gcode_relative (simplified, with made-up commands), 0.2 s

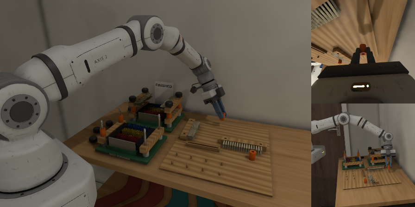R 795 -80 69, 6 -49 -87, 99 11 1, 19. Camera -41 -498 491, 66 65 -38, 69 -72 -2

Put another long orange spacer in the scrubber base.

G91 G1 X-42.3 Y23.9 Z21.0 A-0.2 B-0.1 C0.4 S0.0
